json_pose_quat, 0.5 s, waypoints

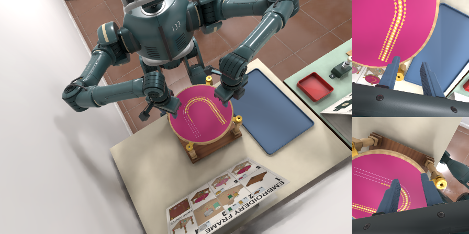R 426 -71 252, 0 0 -100, -67 -74 0, 37. L 454 157 253, 0 0 -100, -43 90 0, 37. Base. Camera 785 -4 982, -42 -6 -91, 27 95 -18
{"right": {"position": [0.426, -0.071, 0.252], "rotation": [0.002, -0.933, 0.361, -0.002], "gripper": 0.037}, "left": {"position": [0.454, 0.157, 0.253], "rotation": [0.002, 0.220, -0.976, 0.000], "gripper": 0.037}, "base": [0.000, 0.000, 0.000]}

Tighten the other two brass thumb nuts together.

{"right": {"position": [0.384, -0.080, 0.251], "rotation": [-0.001, -0.984, -0.176, -0.001]}, "left": {"position": [0.501, 0.166, 0.249], "rotation": [-0.002, 0.698, -0.716, -0.003]}}
